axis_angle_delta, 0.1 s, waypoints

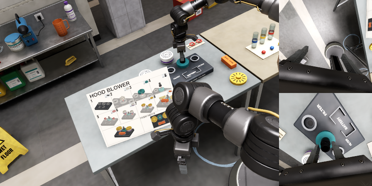R 594 -399 111, 0 0 -100, -17 99 0, 41. L 480 365 319, 0 0 -100, 0 -100 0, 110. Base. Camera 390 792 1100, 29 -64 -71, -96 -22 -19

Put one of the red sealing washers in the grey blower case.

right position: -0.1 -0.3 2.0; rotation: 0.84 -0.19 0.51 0.3
left position: 0.0 0.0 0.0
base: 0.0 0.0 0.0
